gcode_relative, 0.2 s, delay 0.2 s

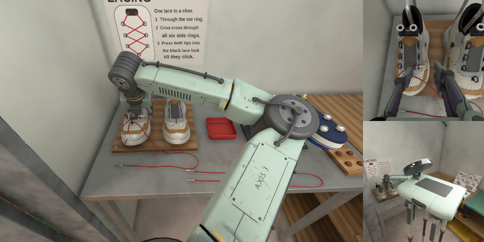R 742 -22 135, 47 -5 -88, -23 -97 -6, 48. Base. Head -17 41. Camera 237 -24 517, 72 -22 -66, -29 -96 0

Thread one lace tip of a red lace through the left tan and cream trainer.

G91 G1 X-1.1 Y-2.2 Z-0.6 A9.2 B-1.4 C-13.7 S22.1
